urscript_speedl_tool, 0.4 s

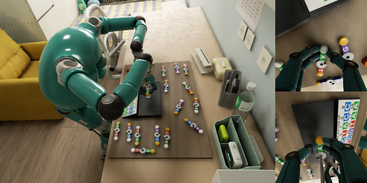R -40 724 732, -4 99 12, -99 -6 11, 10, tips 0 -17 146, 12 11 146, -12 10 146. L -66 807 990, 6 100 6, -87 2 49, 14, tips 0 21 147, 12 -10 147, -12 -10 147. Base. Camera 1588, -9 69 71, 99 13 0

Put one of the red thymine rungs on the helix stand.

speedl(in_tool([0.012, -0.006, 0.116, 0.00, 0.00, -0.07]), a=5) # right
rq_move(255) # right
set_thumb([0.000, 0.000, 0.000]) # right
set_index([0.000, 0.000, 0.000]) # right
set_middle([0.000, 0.000, 0.000]) # right
speedl(in_tool([0.000, 0.000, 0.000, 0.00, 0.00, 0.00]), a=5) # left
rq_move(254) # left
set_thumb([0.000, -0.046, -0.020]) # left
set_index([0.000, 0.021, -0.014]) # left
set_middle([0.000, 0.037, -0.015]) # left
set_base([0.000, 0.000, 0.000])
